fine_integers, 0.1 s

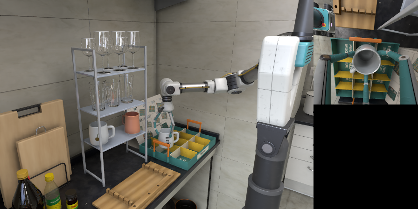R 610 -192 161, 0 0 -100, 93 -37 0, 80, tips 0 -44 199, 41 25 199, -41 25 199. Base. Camera -143 823 746, 60 -74 -31, -77 -63 1
60954,-19200,16105,26042,17564,-71,8035,0,-4382,19851,4135,2471,19928,-4075,2485,19927,0,0,0

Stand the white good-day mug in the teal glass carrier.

60848,-19073,15664,26037,17561,-83,6543,0,-1483,19287,-48,336,18829,116,334,18825,16,9,-2
